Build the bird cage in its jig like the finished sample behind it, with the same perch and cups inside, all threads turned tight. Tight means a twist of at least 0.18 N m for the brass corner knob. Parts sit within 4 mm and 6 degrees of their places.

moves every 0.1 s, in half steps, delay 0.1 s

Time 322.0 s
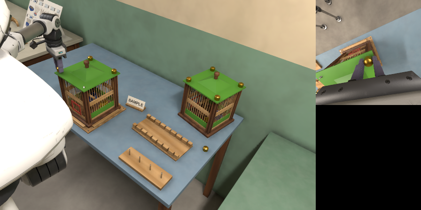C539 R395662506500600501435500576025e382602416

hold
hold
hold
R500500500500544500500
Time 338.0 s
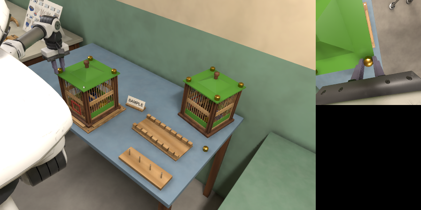C539 R394663506500600502422501437025e379611416

R503502499497614501510
R503502499497588501508
R503502499498558499500
R503502499500524500500
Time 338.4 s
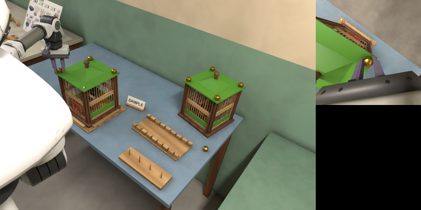C539 R394663506500600501400501494027e380611416

R503500499500492500500
R500498500500446500500
R500500500500408500500
R500502500501386498500
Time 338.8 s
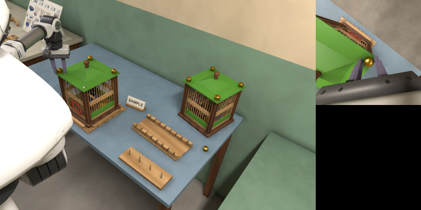C539 R395663506500600501406501465033e380611416

R500500500501380498500
R498498499501380498500
R500500500500380500500
R500500500500382500500
